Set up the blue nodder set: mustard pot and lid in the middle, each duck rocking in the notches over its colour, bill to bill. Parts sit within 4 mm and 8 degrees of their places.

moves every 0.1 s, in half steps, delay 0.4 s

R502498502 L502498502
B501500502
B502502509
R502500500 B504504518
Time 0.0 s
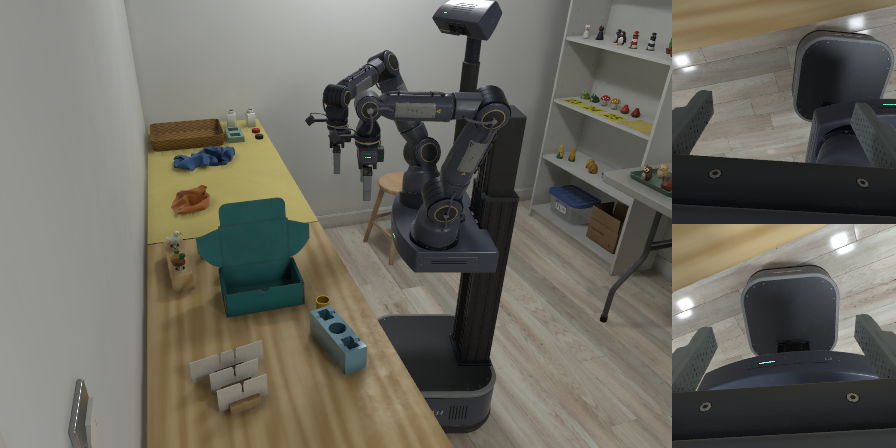C529 R501670661500600500499500600110e542603727 L521655580500600500499500600110e599599585

B506506528
L502500498 B508507536
B510509544
B511511551
B513513559
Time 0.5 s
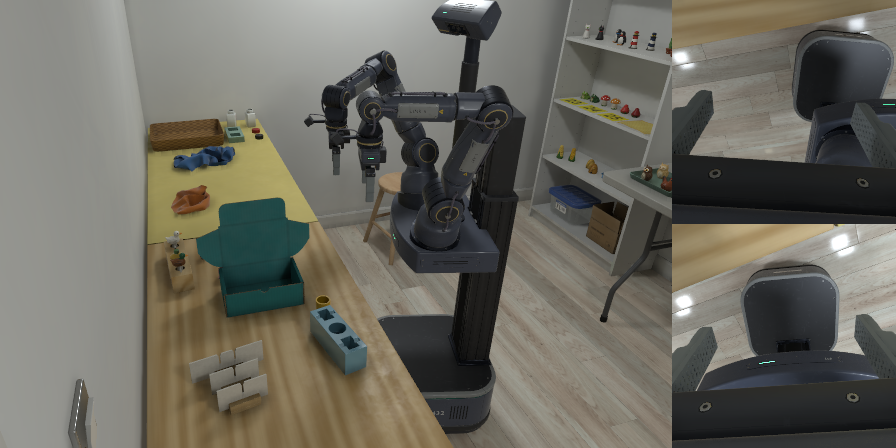C529 R500670656500600500495500600110e539603725 L522655577500600500495500600110e600599584

B514515566
B515516570
B516516575
B517517581
B517518582
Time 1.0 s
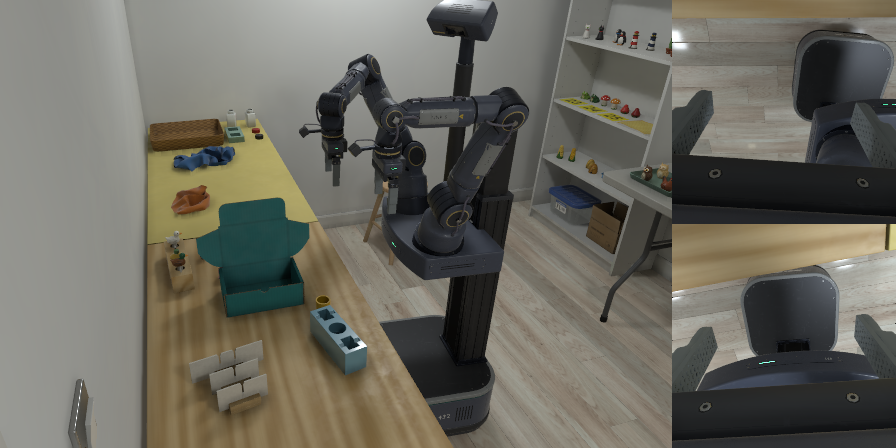C529 R498670633500600500477500597110e524603709 L534655559500600500477500597110e608599581

B517519583
B518519586
B518519586
B518518582
B518518583
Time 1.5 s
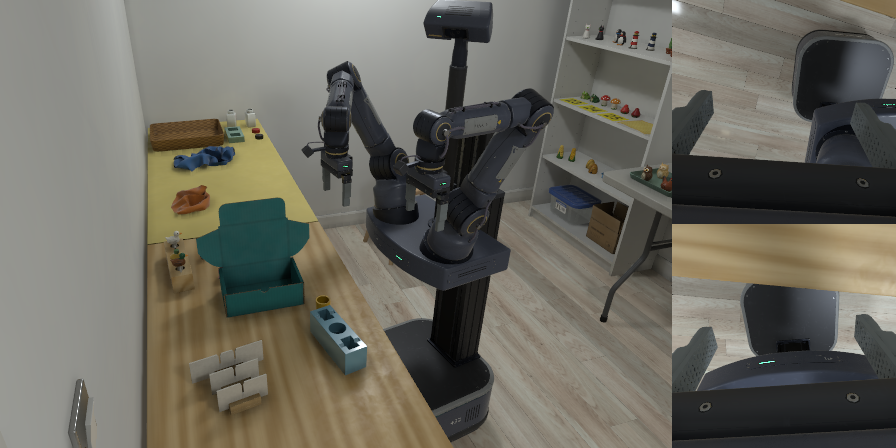C529 R502670597500600500451500587110e507603679 L558655536500600500451500587110e622599578

B517517579
B515516574
B514515569
B513513562
B513512556
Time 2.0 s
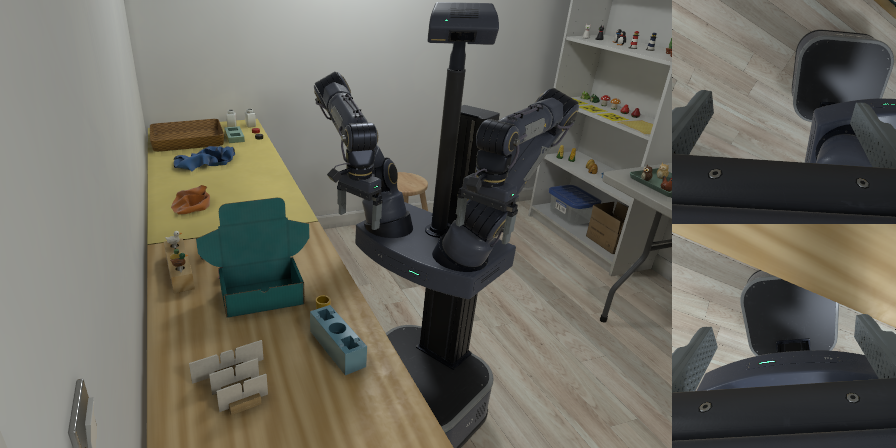C529 R518670562500600500427500568110e498603641 L589655520500600500427500568110e638599580

B511510547
B509509540
B507507533
B505505523
B503503514
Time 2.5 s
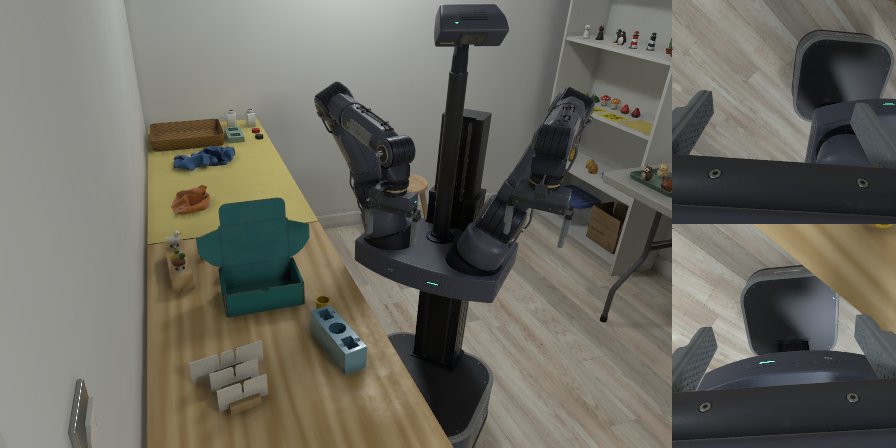C529 R535670540500600500414500551110e499603610 L614655515500600500414500551110e650599585

hold
hold
hold
hold
hold
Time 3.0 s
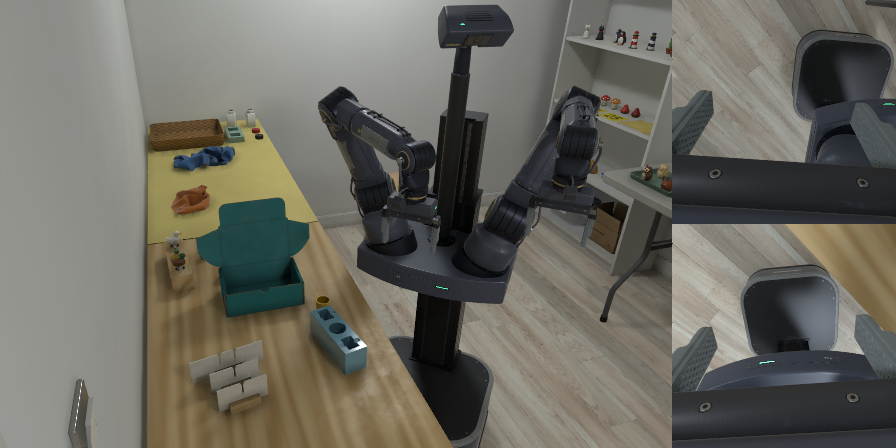C529 R546670531500600500409500541110e502603596 L627655515500600500409500541110e655599587

R477516508500502500460
R452534515500502500460
R430546519500504500460
R421552522500504500462
R415558523500504500500
R413560523500504500500
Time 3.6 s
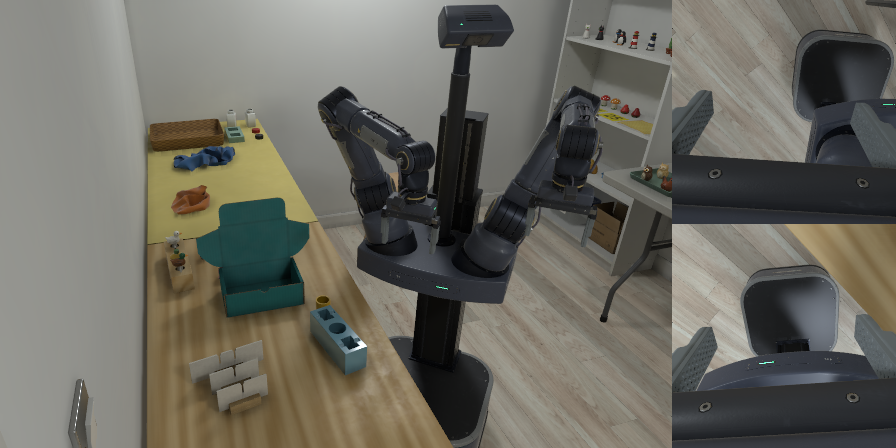C529 R545670531500600500409500541110e502603597 L626655515500600500409500541110e655599587

R415558521498504500500
R415560523498504500500
R415560523500504502500
R415558523500504502500
R417558521500504500500
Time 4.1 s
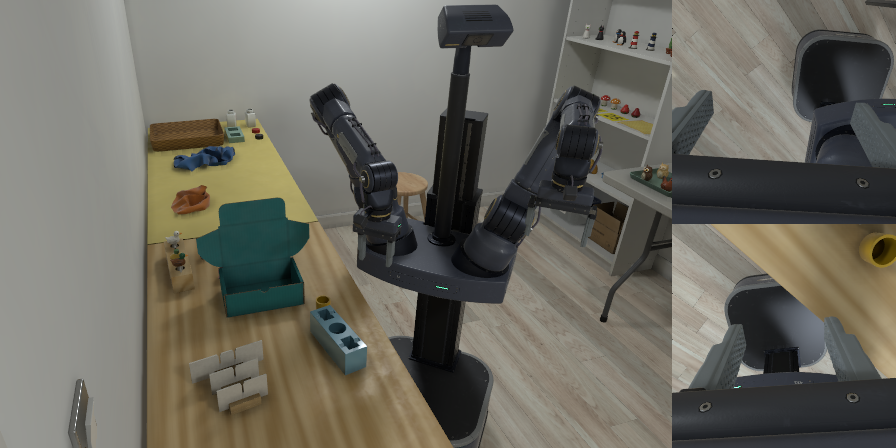C529 R524686536500600501411500545062e496603605 L626655515500600500409500541110e655599587

R421554522500504500500
R438544518
R454532513e480512500
R477516508e486508501
hold
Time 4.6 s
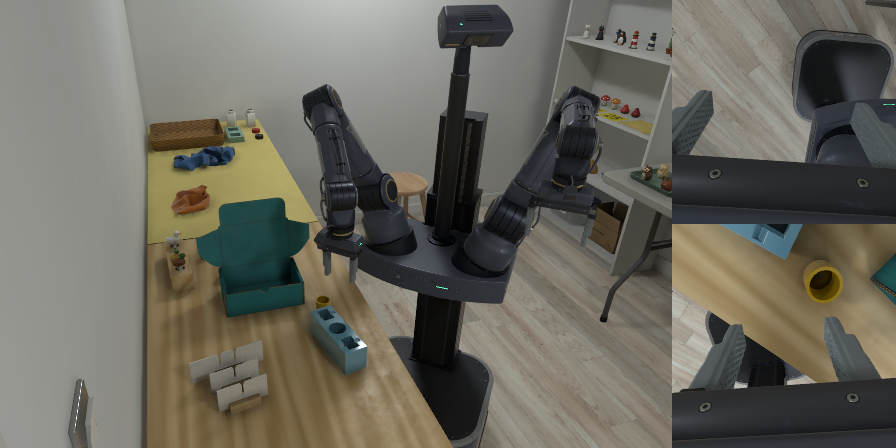C529 R501702542500600500412500548062e490604609 L626655515500600500409500541110e655599587

hold
hold
hold
hold
hold
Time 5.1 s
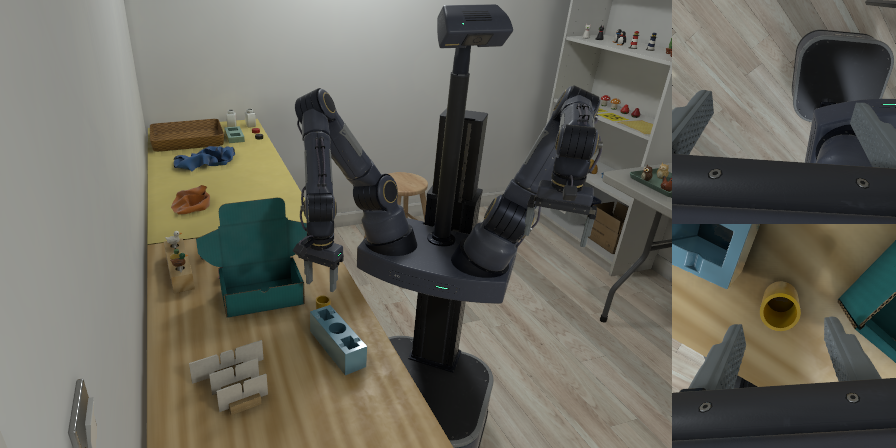C529 R491709544500600500413500549062e486607609 L626655515500600500409500541110e655599587

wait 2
R502516502
R504536504
R506550505
R504550502
R504546502
R504536502
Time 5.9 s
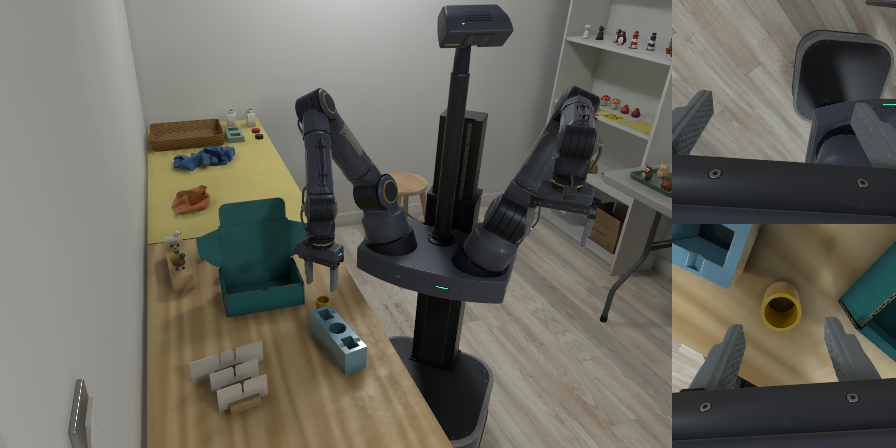C529 R491710544500600500413500549062e486607609 L626655515500600500409500541110e655599587

R504522504
R502508502
hold
R500498502500502500466
hold
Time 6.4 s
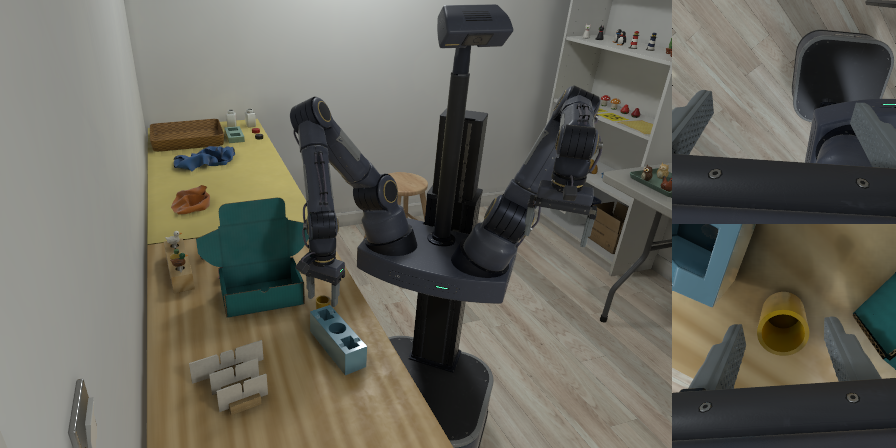C529 R492722544500600500413500549062e483611602 L626655515500600500409500541110e655599587

hold
hold
hold
hold
hold
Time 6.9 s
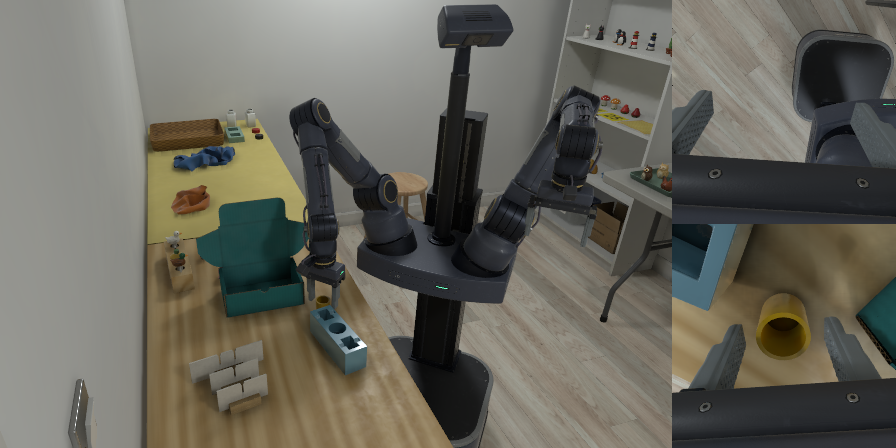C529 R492723545500600500413500549062e483611601 L626655515500600500409500541110e655599587

hold
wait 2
R500474500
R500446500
R502430502
R502426502
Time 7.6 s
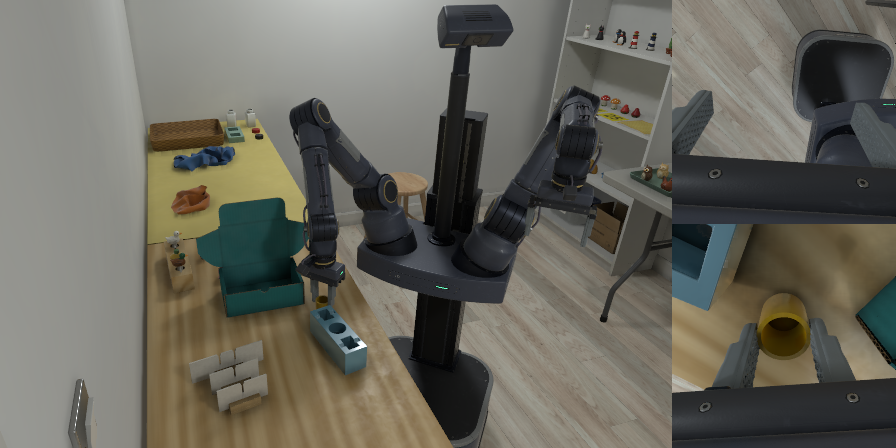C529 R492723545500600500413500549039e483611601 L626655515500600500409500541110e655599587

R503428494
R506430483
R513446457
R519466432
R525486412498498500500e487530428
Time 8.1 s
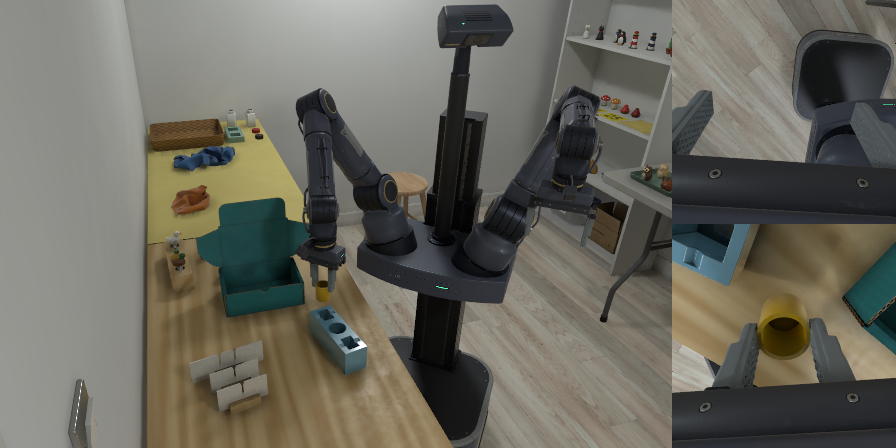C529 R492709545500600500413500550039e487607608 L626655515500600500409500541110e655599587

R526498404
R526508402
R528516406
R522518428
R513514449
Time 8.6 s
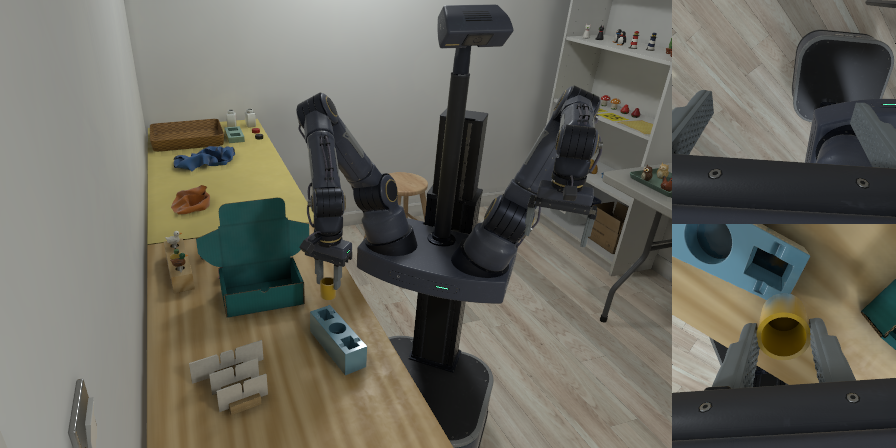C529 R497699528500600500413500549039e488608602 L626655515500600500409500541110e655599587

R507508475
hold
hold
hold
hold
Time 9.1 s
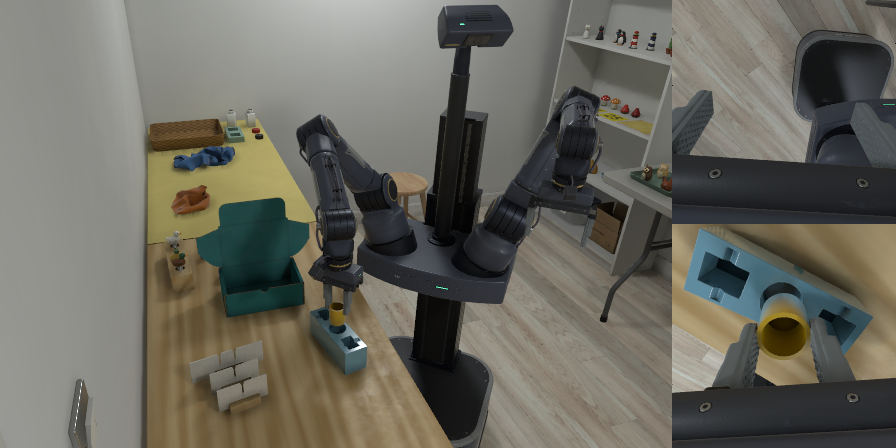C529 R502703509500600500413500549039e489617582 L626655515500600500409500541110e655599588

hold
R500508504
R497520506
R498528504
R498530502
R500532502
R502532502
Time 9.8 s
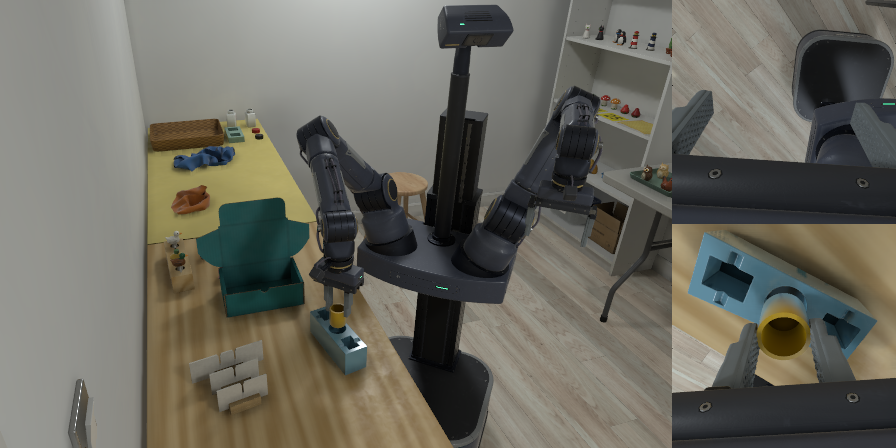C529 R502703508500600499413500549039e489618581 L626655515500600500409500541110e655599588

R502526502
R500518502
R500508502
R500502502
hold
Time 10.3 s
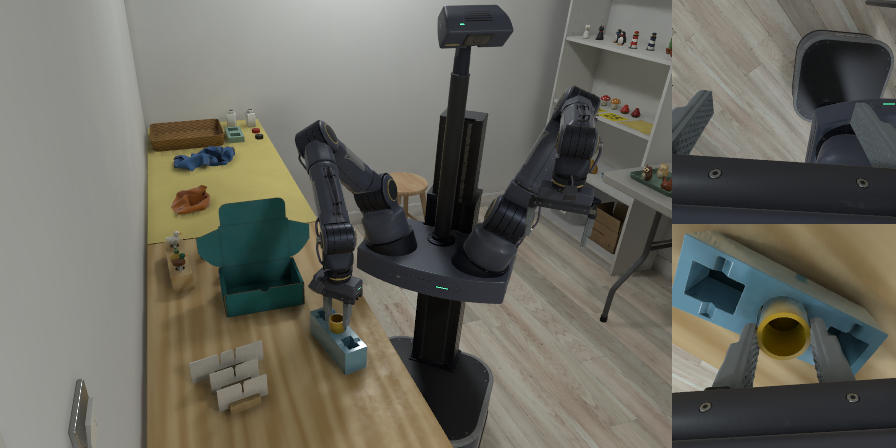C529 R502712509500600499413500549039e488620579 L626655515500600500409500541110e655599588

hold
R500500502500500500518
hold
hold
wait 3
R500484502
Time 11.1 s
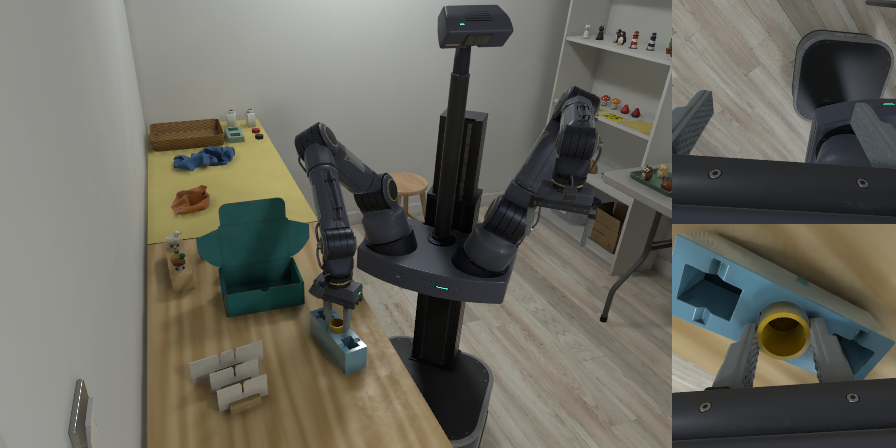C529 R502714509500600500413500549039e488621578 L626655515500600500409500541110e655599588

R500458502
R489438505e497482524
R472430513498502502500e494478536
R447438523498504502479e489478545
R426450532496506504500e484478553
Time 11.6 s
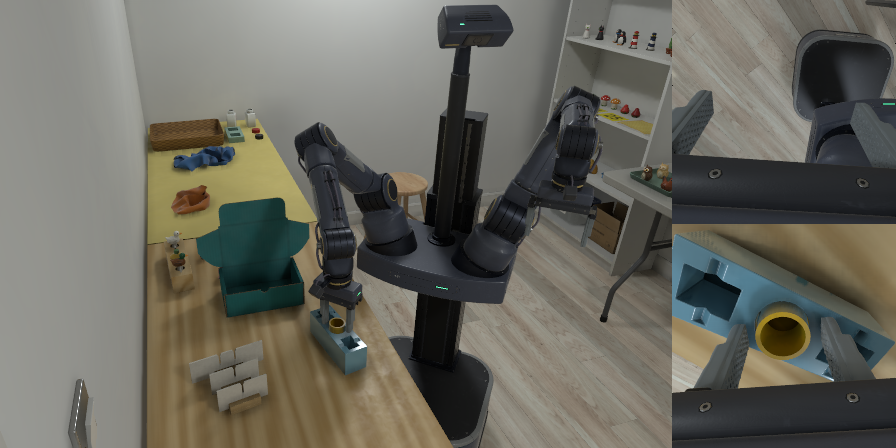C529 R502714509500600500413500549057e488621579 L626655515500600500409500541110e655599588

R412458537496506504500
R407460540496506504500
R405462540494506503500
R405462540494508503500
R403462540496508504500
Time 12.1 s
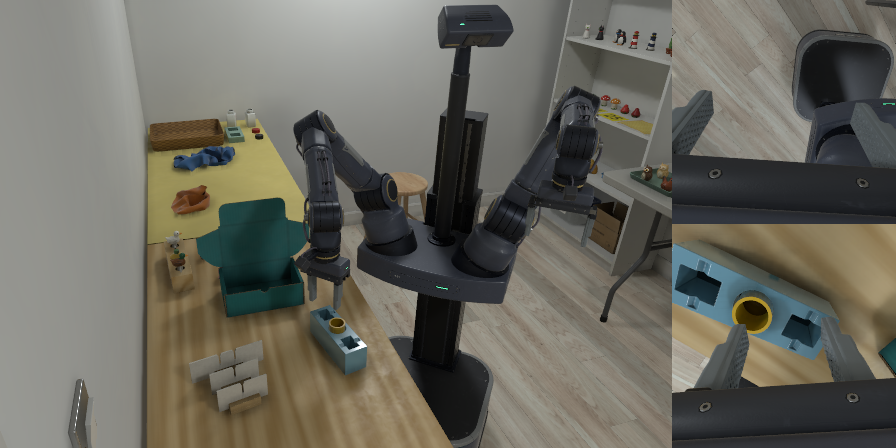C529 R494699512499600498414500550057e486615589 L626655515500600500409500541110e655599588

R405462538496506504500
R403460540495506506500
R405460540493508505500
R407464540493508505500
R405464542495506506500
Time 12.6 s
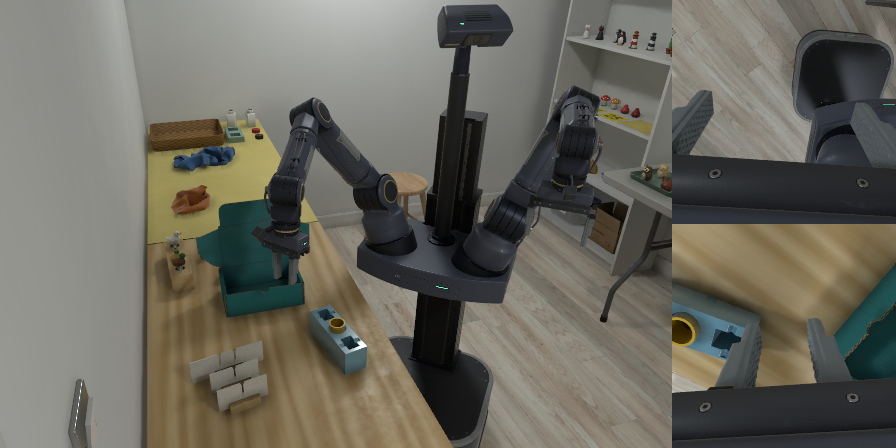C529 R467688523495600493417500556036e483611602 L626655515500600500409500541110e655599587

R405468544496506504500
R406472548496508504500e482510520
R408480555495508506500e482510522
R409486559495508506500e484510522
R411490561493508505500e486510521
